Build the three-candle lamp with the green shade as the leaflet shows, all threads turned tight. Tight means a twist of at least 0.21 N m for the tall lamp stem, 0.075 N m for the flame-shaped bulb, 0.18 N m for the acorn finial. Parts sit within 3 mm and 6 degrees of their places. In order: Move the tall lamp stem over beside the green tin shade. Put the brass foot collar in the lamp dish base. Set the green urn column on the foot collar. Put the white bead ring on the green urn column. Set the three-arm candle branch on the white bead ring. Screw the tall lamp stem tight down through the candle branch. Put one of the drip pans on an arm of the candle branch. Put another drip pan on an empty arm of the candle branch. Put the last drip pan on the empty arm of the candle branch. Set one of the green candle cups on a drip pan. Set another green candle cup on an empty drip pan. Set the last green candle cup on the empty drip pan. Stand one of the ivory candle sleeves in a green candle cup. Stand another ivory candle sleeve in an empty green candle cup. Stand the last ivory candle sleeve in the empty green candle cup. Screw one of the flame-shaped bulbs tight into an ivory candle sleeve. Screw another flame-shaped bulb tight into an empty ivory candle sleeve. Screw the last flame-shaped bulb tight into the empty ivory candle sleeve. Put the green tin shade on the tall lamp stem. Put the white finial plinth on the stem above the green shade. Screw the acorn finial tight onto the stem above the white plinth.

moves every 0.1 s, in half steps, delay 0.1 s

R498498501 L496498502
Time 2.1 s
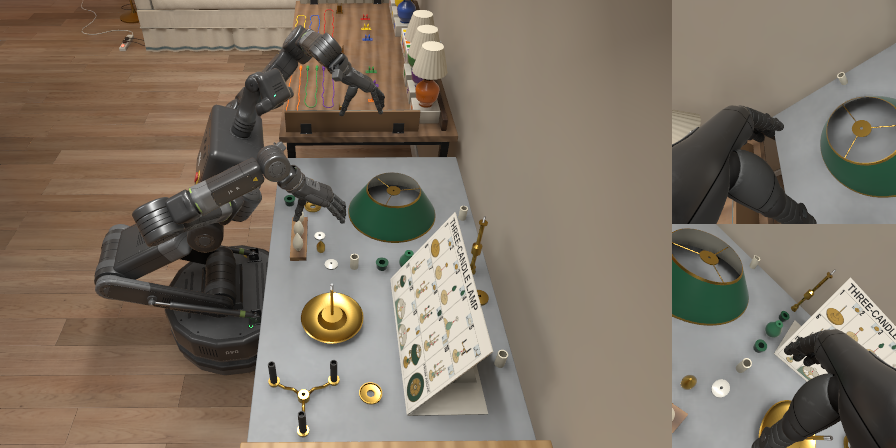C544 R488743510500600500599500514096t515488623i521606624m504606625r487607622l472604602e395718477 L518720601500600500401500486096t515512623i521394624m504394625r487393622l472396602e470698669

R496492502 L496492502
R494482501499500498500e505498484 L494482501499500498500e509498495
R494470501e509490473 L492468502e511492495
R494458501501500497500e509474470 L491456500501500497500e507480492
R494452501e511460474 L494450501e503474489
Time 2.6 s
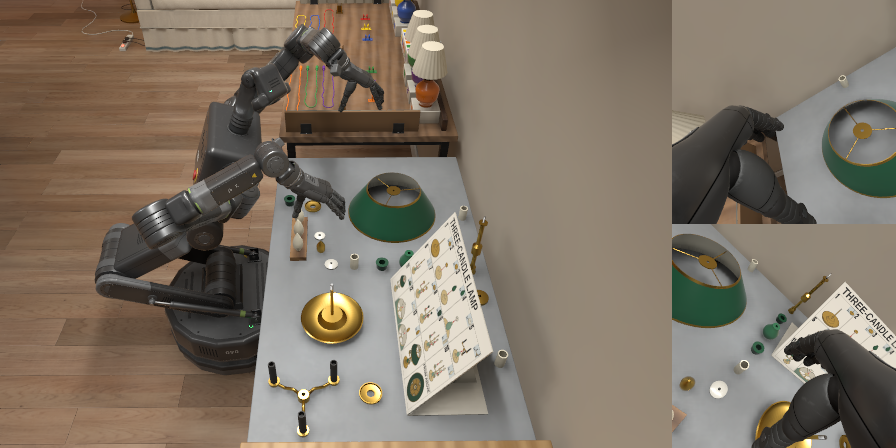C544 R487739510501600500599499514096t515488623i521606624m504606625r487607622l472604602e395717475 L517715601501600500401501486096t515512623i521394624m504394625r487393622l472396602e470697668

R496444502e512454476 L496444500e500468487
R499446503e512452480 L497448504e496468488
R499454503e510454484 L499454503e495468491
R499456503e505456484 L499456503e494468492
R498456501e504456487 L498456501e494466492
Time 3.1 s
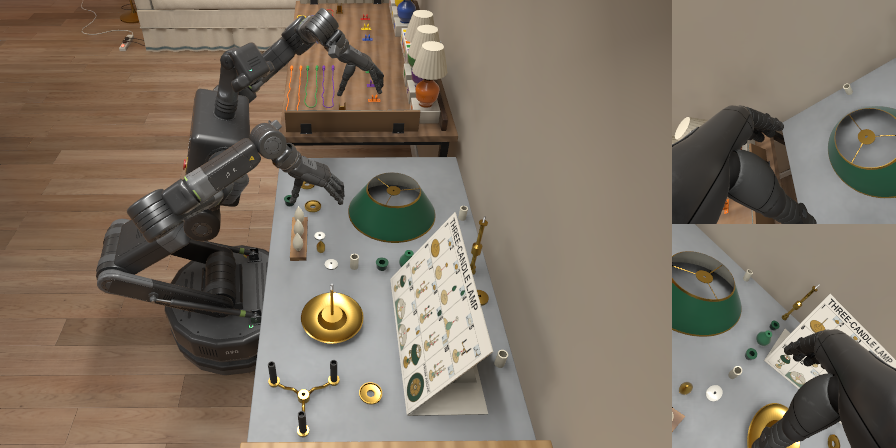C544 R486726510501600500599499514096t515488623i521606624m504606625r487607622l472604602e398706469 L517701601501600501401501486096t515512623i521394624m504394625r487393622l472396602e470689666

R496458502e504456487 L496458502e492466493
R497458504e504458487 L496460502e493468495
R499458503e505458488 L499460503e493468495
R501458502e505458488 L501460502e494468492
R501456502e503458489 L501458502e494466492
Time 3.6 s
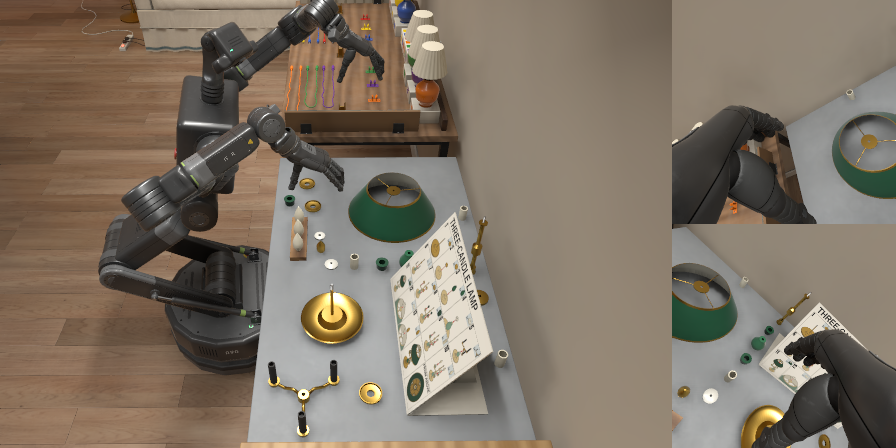C544 R486715510501600500599499514096t515488623i521606624m504606625r487607622l472604602e399694466 L516690601501600501401501486096t515512623i521394624m504394625r487393622l472396602e468680664

R499456503e506458490 L499458503e494466492
R499458503e504458491 L499458503e494468492
R499456503e507458492 L501458502e495468489
R501458502e507458492 L502460504e495470489
R501456502e507458492 L502458504e496470488
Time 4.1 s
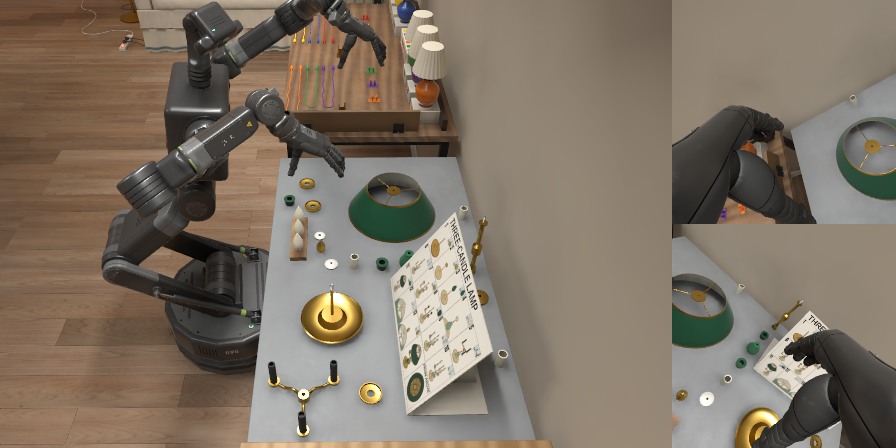C544 R486704510501600500599499514096t515488623i521606624m504606625r487607622l472604602e401682463 L517680601501600501401501486096t515512623i521394624m504394625r487393622l472396602e466671662

R502454504500500500500e510458493 L502456504498500501500e497470486
R502460504e510462493 L502462504e500476487
R502470504498500501500e509468491 L502472504e502480490
R502480504e510482493 L501484502501500502500e505492488
Re508498494 L501494502e507506487
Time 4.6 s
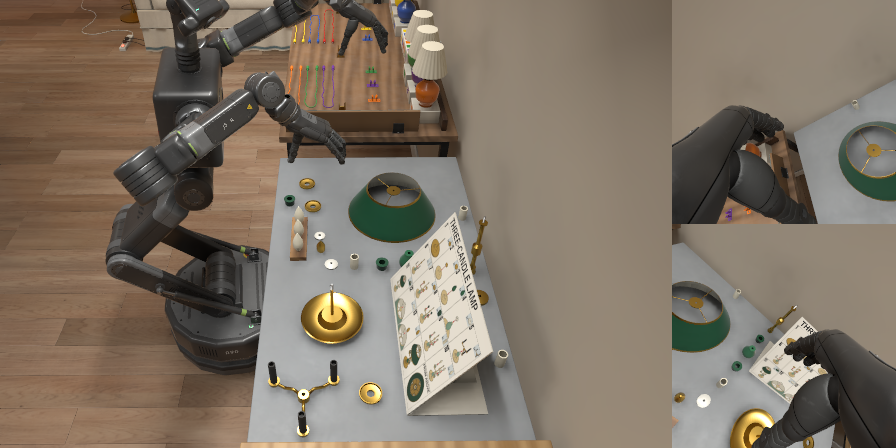C544 R487694510500600500599500514096t515488623i521606624m504606625r487607622l472604602e403671461 L518670601501600500401501486096t515512623i521394624m504394625r487393622l472396602e466664660

R501498502
R501496502500500500500
L499496503
hold
hold
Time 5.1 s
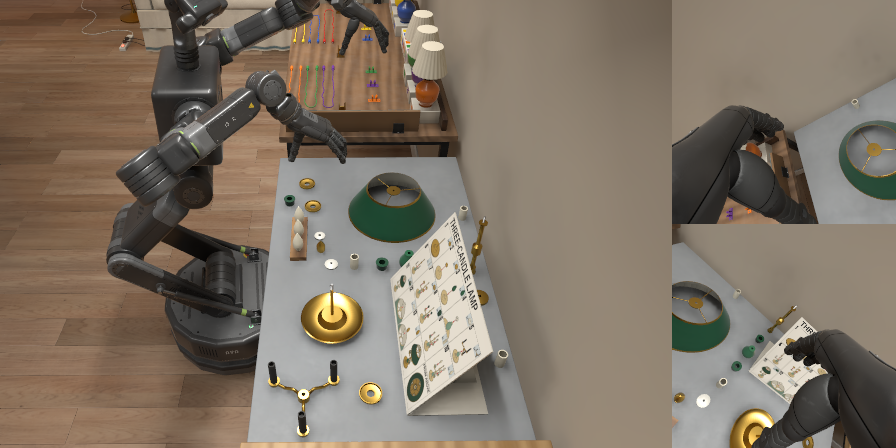C544 R488694510500600500599500514096t515488623i521606624m504606625r487607622l472604602e405671461 L518670601500600500401500486096t515512623i521394624m504394625r487393622l472396602e467665658

R499498503
R500500504500496500500
R502502512501492502500
R503506519502486504500
R505510527500480504500
R503512532503474505500
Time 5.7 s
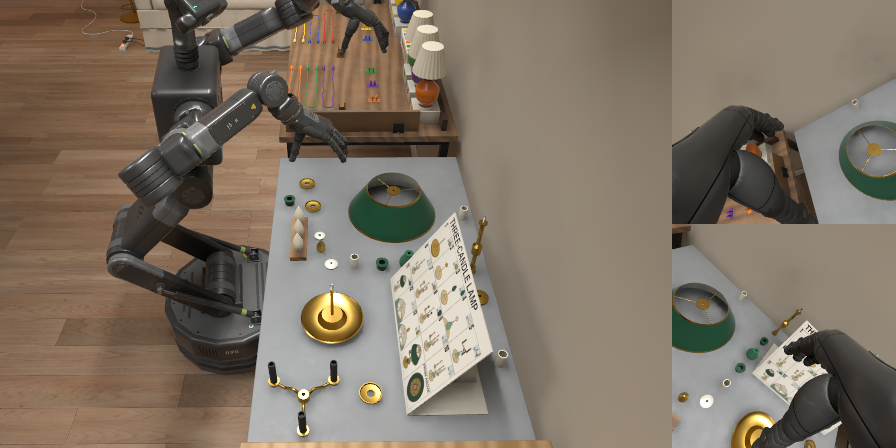C544 R488695512499600500598501520096t515488623i521606624m504606625r487607622l472604602e406671460 L518670601500600500401500486096t515512623i521394624m504394625r487393622l472396602e467665658

R503516537505470504500
R505520540505464504500e539528493
R504522543507460505500e544534493
R502522544512460505500e538540491
R500522543514458502500e537548492
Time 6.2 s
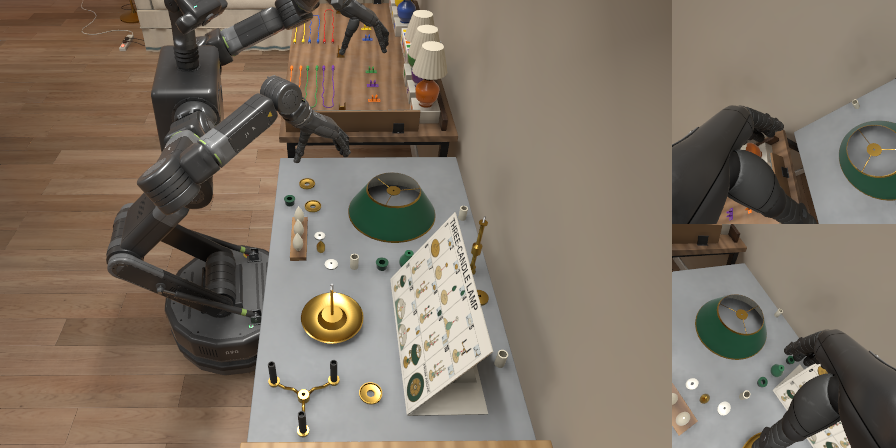C544 R489701521493600503588504547096t515488623i521606624m504606625r487607622l472604602e415676459 L518670601500600500401500486096t515512623i521394624m504394625r487393622l472396602e467665658

R498522539518458500500e533552494
R498524535521458498500e531562495
R499522528524462494500e520566494
R497520520525464492500e510568493
R495518512528468490500e503572496
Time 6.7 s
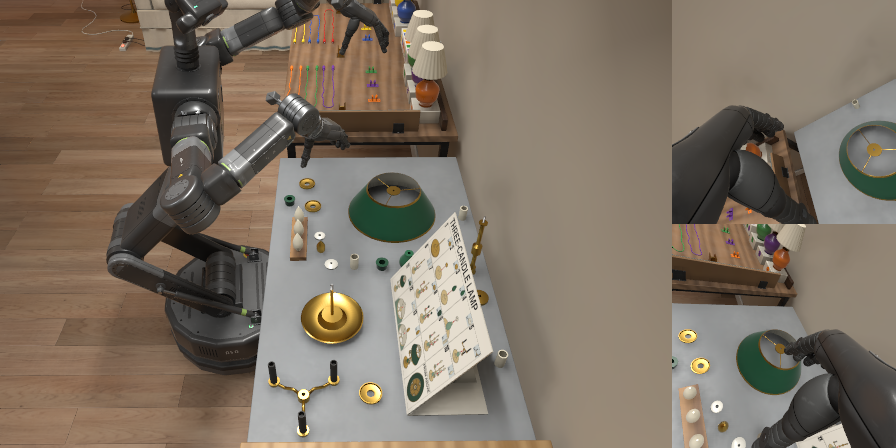C544 R489707531491598516564493576096t515488623i521606624m504606625r487607622l472604602e423689458 L518670601500600500401500486096t515512623i521394624m504394625r487393622l472396602e467665658

R496516505529474487500e491572496
R495514496528480485500e481564498
R494518485528484484500e470560499
R497514477527488482500e464554500
R496514471524494481500e458544501
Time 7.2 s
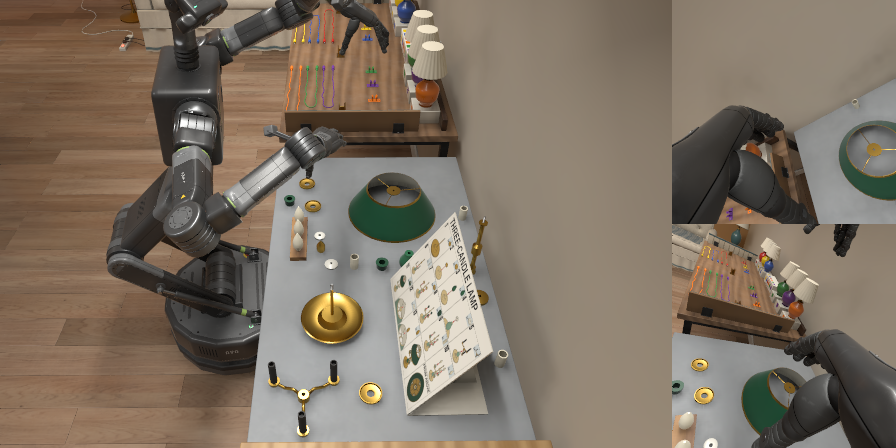C544 R488712531496592540543466584096t515488623i521606624m504606625r487607622l472604602e420706457 L518670601500600500401500486096t515512623i521394624m504394625r487393622l472396602e467665658

R496512466519500481500e452540502
R494512463518504482500e450532503
R493510461515506481500e448524504
R493508461510506484500e453518504
R493504461508506485500e457510504
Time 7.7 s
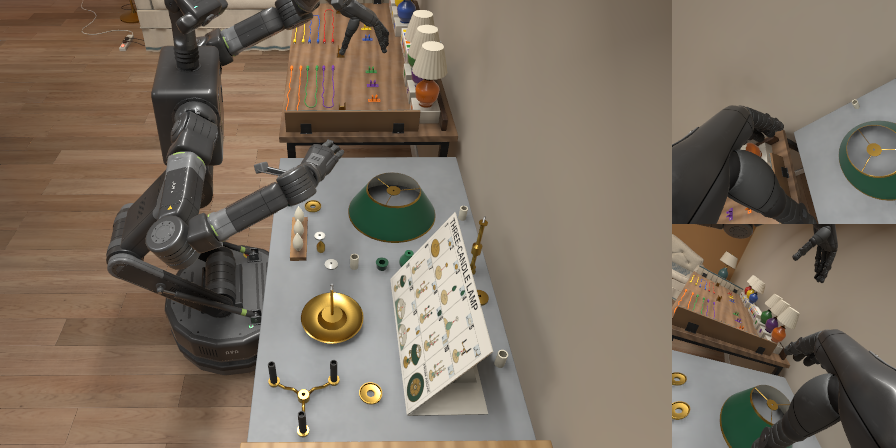C544 R488715523510583555535445576096t515488623i521606624m504606625r487607622l472604602e408716458 L518670601500600500401500486096t515512623i521394624m504394625r487393622l472396602e467665658

R493506465504508487500e462506504
R493504470503508489500e466502504
R493502477503506492500e472500503
R495500482501504493500e479500502
R497500490e489500501
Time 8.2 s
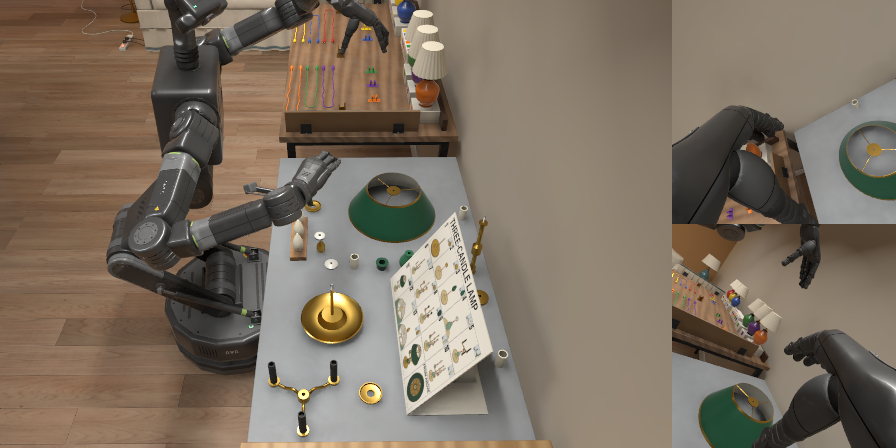C544 R487717513525577559532436570096t515488623i521606624m504606625r487607622l472604602e398718459 L518670601500600500401500486096t515512623i521394624m504394625r487393622l472396602e467665658

R499498498499502498500
hold
R499498503
hold
hold
hold
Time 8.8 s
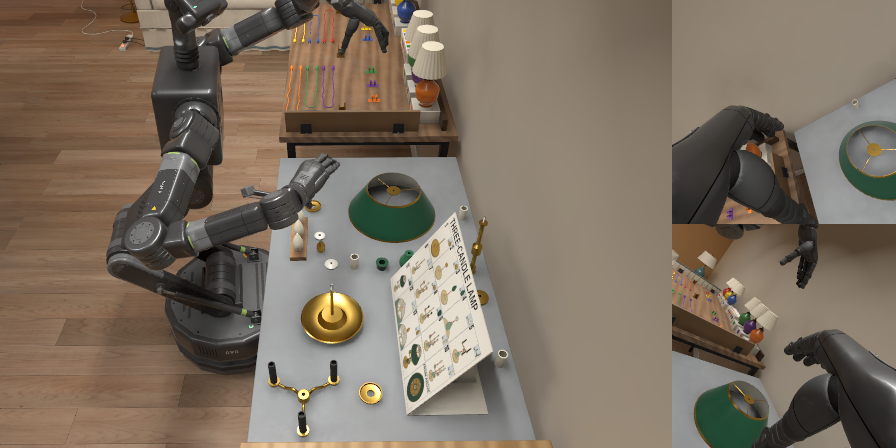C544 R487717511527577558532436569096t515488623i521606624m504606625r487607622l472604602e396718459 L518670601500600500401500486096t515512623i521394624m504394625r487393622l472396602e467665658

hold
R497496504
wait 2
R499498503
Le496494502
Le492486506
hold
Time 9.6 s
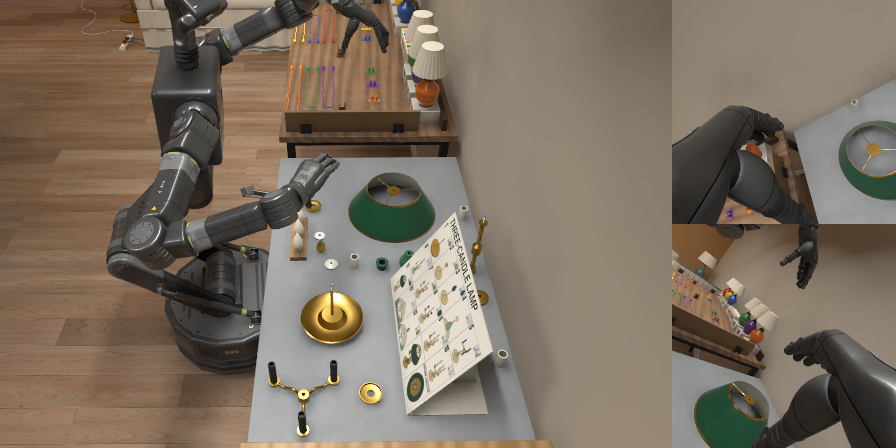C544 R487717511527577558532436569096t515488623i521606624m504606625r487607622l472604602e396718459 L518670601500600500401500486096t515512623i521394624m504394625r487393622l472396602e466665658

L499498503
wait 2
L499500503
B500499499
B499494493
B496483482
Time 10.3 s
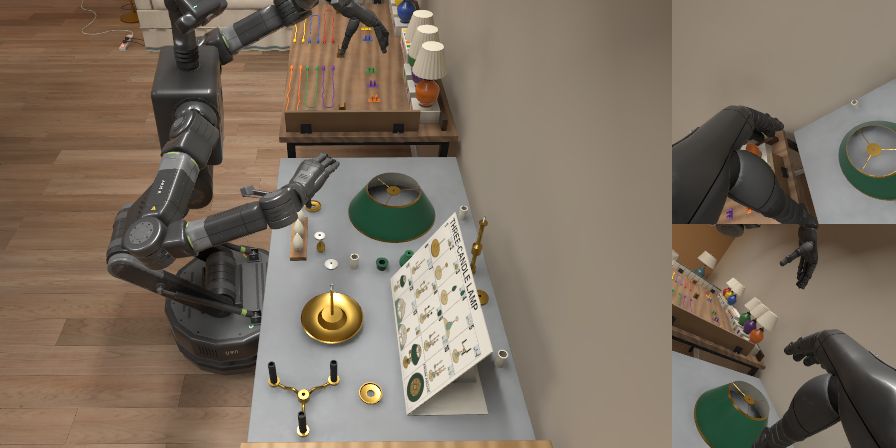C544 R487717511527577558533436569096t515488623i521606624m504606625r487607622l472604602e396718459 L518670601500600500401500486096t515512623i521394624m504394625r487393622l472396602e466663659

B493471469
B490461458
B488454451
B487450447
B487449445
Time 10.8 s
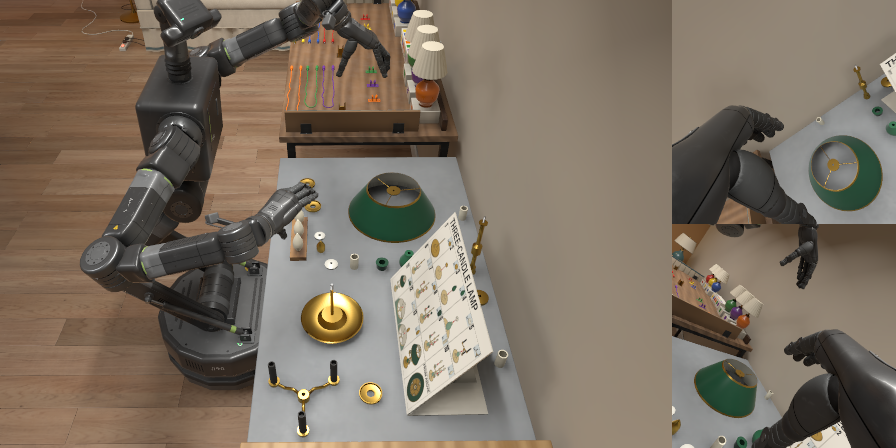C544 R471717478535577554542436564096t515488623i521606624m504606625r487607622l472604602e377718443 L515671562500600500400500500096t515512623i521394624m504394625r487393622l472396602e471663632

B488453448
B489459454
B491467464
B494477475
B498489488
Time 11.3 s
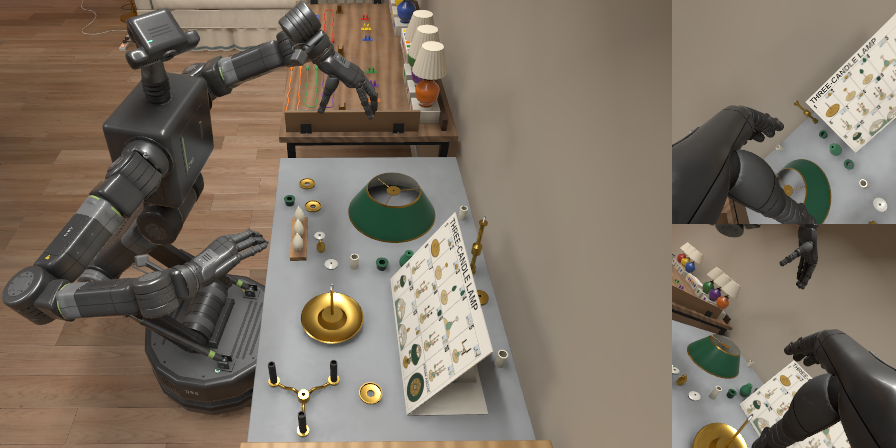C544 R447717443544576547553436556096t515488623i521606624m504606625r487607622l472604602e346718423 L504670518500600501402500517096t515512623i521394624m504394625r487393622l472396602e474664593

B504495493
B513492487
B524483474
B534475462
B542468453
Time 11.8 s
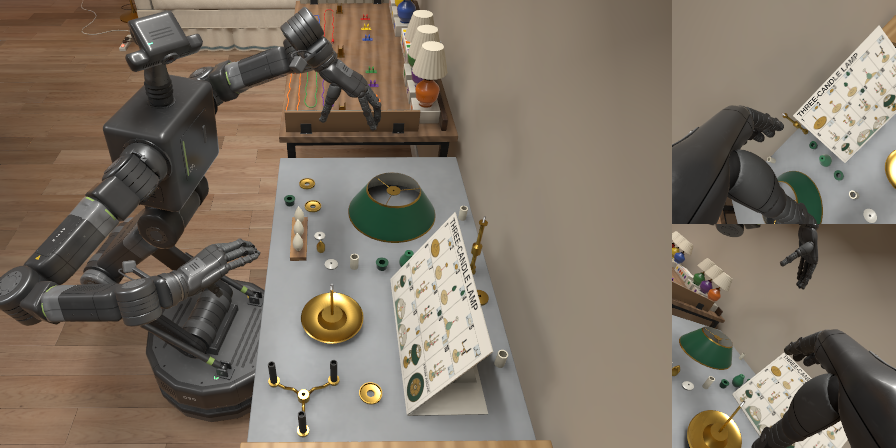C544 R445716434547577543556436553096t515488623i521606624m504606625r487607622l472604602e342717419 L508670505500600499403500524096t515512623i521394624m504394625r487393622l472396602e479664580

B546464449
B547463447
B546465448
B541468453
B534474461
